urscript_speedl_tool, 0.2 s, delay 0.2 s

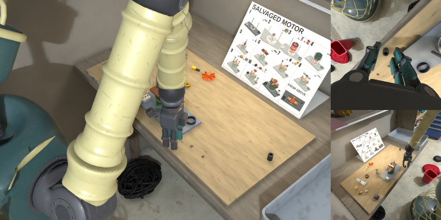R -6 1007 885, 0 100 0, 37 1 93, 36. Base. Camera 1068, -2 70 71, 100 3 0

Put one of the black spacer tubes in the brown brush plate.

speedl(in_tool([0.001, 0.001, 0.023, 0.00, 0.00, 0.00]), a=5)
rq_move(173)
set_base([0.000, 0.000, 0.00])
